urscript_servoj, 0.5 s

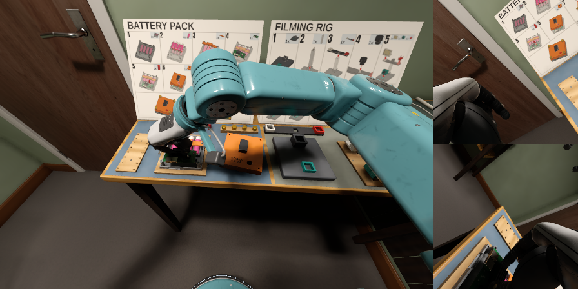R joints 108 19 -76 116 68 -71 14, 494 52 54, 27 -6 -96, 20 98 0, 10, tips 15 30 124, 15 66 125, 7 45 63. L joints 150 75 -85 121 94 -96 46, 480 327 216, 0 0 -100, -100 1 0, 29, tips 15 -16 125, 16 -77 126, 7 -44 74. Torso joints 97. Base. Head -9 49. Camera 249 -12 342, 65 -10 -75, -16 -99 0
servoj([1.8780, 0.3401, -1.3311, 2.0315, 1.1909, -1.2443, 0.2513]) # right
rq_move(227) # right
set_thumb([0.015, 0.030, 0.124]) # right
set_index([0.015, 0.066, 0.125]) # right
set_middle([0.007, 0.045, 0.063]) # right
servoj([2.6117, 1.3074, -1.4834, 2.1172, 1.6483, -1.6716, 0.8093]) # left
rq_move(177) # left
set_thumb([0.015, -0.016, 0.125]) # left
set_index([0.016, -0.077, 0.126]) # left
set_middle([0.007, -0.044, 0.074]) # left
set_torso([0.097])
set_base([0.000, 0.000, 0.0000])
set_head([-0.1556, 0.8491])

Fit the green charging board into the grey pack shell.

servoj([1.8657, 0.3438, -1.3365, 2.0332, 1.1823, -1.2397, 0.2584]) # right
rq_move(255) # right
set_thumb([0.016, 0.042, 0.121]) # right
set_index([0.017, 0.054, 0.122]) # right
rq_move(179) # left
set_middle([0.007, -0.043, 0.073]) # left
set_head([-0.1569, 0.8486])
